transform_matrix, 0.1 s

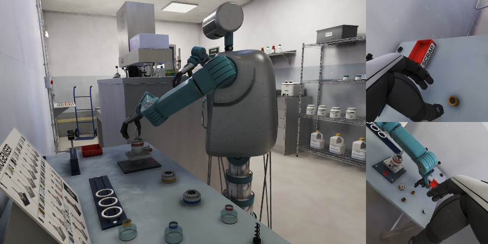R 332 -228 348, 0 0 -100, 70 71 0, 96, tips 15 -12 123, 21 106 124, 4 106 125. L 567 -5 95, -1 1 -100, -97 -23 1, 41, tips 15 -19 124, 24 -75 126, 7 -75 126. Base. Camera -109 1109 393, 32 -93 -18, -95 -32 -3
right matrix: -0.712 0.702 -0.003 0.332 0.702 0.712 -0.003 -0.228 0.000 -0.005 -1.000 0.348; gripper: 0.096; thumb: 0.015 -0.012 0.123; index: 0.021 0.106 0.124; middle: 0.004 0.106 0.125
left matrix: 0.226 -0.974 -0.008 0.567 -0.974 -0.226 0.007 -0.005 -0.008 0.006 -1.000 0.095; gripper: 0.041; thumb: 0.015 -0.019 0.124; index: 0.024 -0.075 0.126; middle: 0.007 -0.075 0.126
base: 0.000 0.000 0.000

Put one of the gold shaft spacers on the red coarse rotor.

right matrix: -0.712 0.702 -0.003 0.332 0.702 0.712 -0.002 -0.228 0.001 -0.004 -1.000 0.348
left matrix: 0.254 -0.967 0.008 0.572 -0.967 -0.254 0.006 -0.011 -0.003 -0.009 -1.000 0.049; thumb: 0.015 -0.019 0.125; middle: 0.007 -0.075 0.125
